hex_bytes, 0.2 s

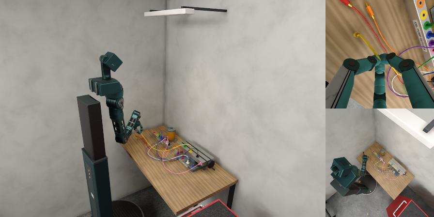R -210 968 1775, 34 92 19, 83 -20 -52, 0, tips 0 -5 152, 6 3 153, -5 3 152. Base. Camera 1940, 1 37 93, 100 -2 0

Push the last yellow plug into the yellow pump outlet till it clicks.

6FE80C89381380D7C2944800800800800800800800800800800800800
